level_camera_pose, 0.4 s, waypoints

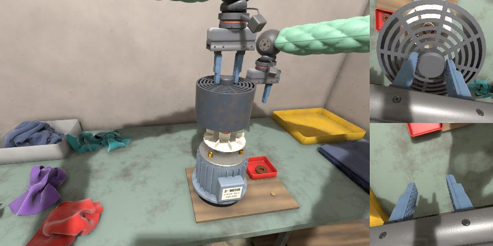R 290 284 667, 0 100 0, -99 0 -13, 46. L 112 142 485, 0 100 0, -99 0 -14, 41. Camera 567, 0 50 86, 100 0 0
R572571417500600500401500487046 L528535371500600500401500486041

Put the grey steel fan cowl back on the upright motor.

L531538369500600500401500486001
